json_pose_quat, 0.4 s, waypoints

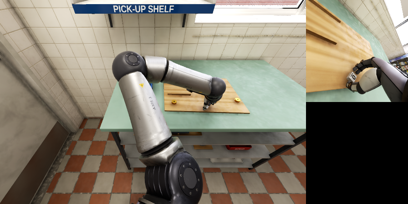R -3 -560 26, 0 1 -100, -31 -95 -1, 31, tips 13 17 104, 20 62 106, 6 61 106, -9 34 55. Base. Head -67 45. Camera 82 -77 458, 28 -65 -70, -92 -39 0
{"arm": {"position": [-0.003, -0.560, 0.026], "rotation": [0.003, -0.988, 0.155, 0.001], "gripper": 0.031, "thumb": [0.013, 0.017, 0.104], "index": [0.020, 0.062, 0.106], "middle": [0.006, 0.061, 0.106], "ring": [-0.009, 0.034, 0.055]}, "base": [0.000, 0.000, 0.000], "head": [-1.168, 0.778]}

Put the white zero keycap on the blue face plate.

{"arm": {"gripper": 0.019, "thumb": [0.013, 0.023, 0.104], "index": [0.020, 0.053, 0.106], "middle": [0.006, 0.053, 0.106]}}
